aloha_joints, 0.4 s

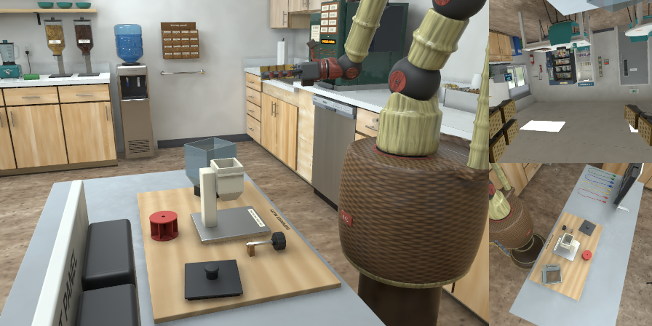R joints 77 -26 55 128 115 75 25, 354 -317 361, 96 -27 -7, 27 96 6, 132. Torso joints 256. Camera 744 945 496, -24 -92 -31, -97 26 -1
[1.343, -0.456, 0.958, 2.226, 2.007, 1.310, 0.434, 1.00, 0.256]

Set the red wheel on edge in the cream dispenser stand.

[1.258, -0.373, 0.929, 2.116, 1.892, 1.316, 0.484, 1.00, 0.256]
